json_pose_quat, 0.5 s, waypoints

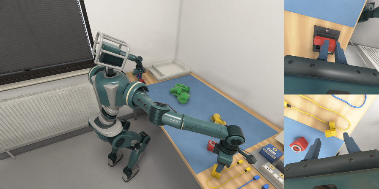R 20 -770 107, -1 -1 -100, -98 -20 1, 61. L 439 126 65, -1 0 -100, -90 44 1, 17. Base. Camera -459 -746 777, 59 56 -59, 66 -75 -5
{"right": {"position": [0.020, -0.770, 0.107], "rotation": [0.005, 0.775, -0.632, -0.001], "gripper": 0.061}, "left": {"position": [0.439, 0.126, 0.065], "rotation": [0.003, 0.528, -0.850, -0.002], "gripper": 0.017}, "base": [0.000, 0.000, 0.000]}

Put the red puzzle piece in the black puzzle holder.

{"right": {"position": [0.020, -0.769, 0.107]}, "left": {"position": [0.438, 0.127, 0.053], "rotation": [-0.002, 0.527, -0.850, -0.002], "gripper": 0.000}, "base": [-0.001, 0.000, 0.000]}
